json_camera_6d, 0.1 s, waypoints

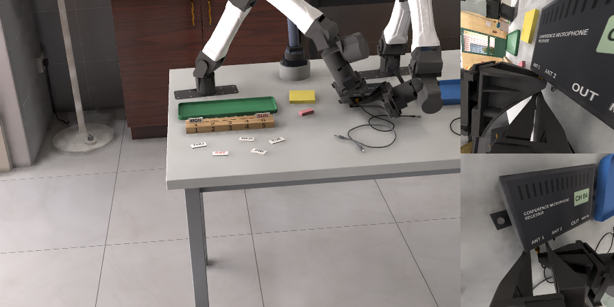R 368 -153 1965, 51 76 40, 86 -48 -19, 28. L 379 -143 1944, -87 40 28, 48 75 45, 3. Camera 1624, -5 -88 -48
{"right": {"position": [0.368, -0.153, 1.965], "rotation": [-0.047, -0.443, 0.895, 0.859, -0.475, -0.190], "gripper": 0.028}, "left": {"position": [0.379, -0.143, 1.944], "rotation": [0.031, -0.533, 0.845, 0.485, 0.748, 0.454], "gripper": 0.003}}

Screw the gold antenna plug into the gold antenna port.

{"right": {"position": [0.367, -0.149, 1.965], "rotation": [-0.030, -0.458, 0.888, 0.424, -0.811, -0.404], "gripper": 0.024}, "left": {"position": [0.379, -0.142, 1.943], "rotation": [0.029, -0.525, 0.851, 0.487, 0.751, 0.446], "gripper": 0.000}}
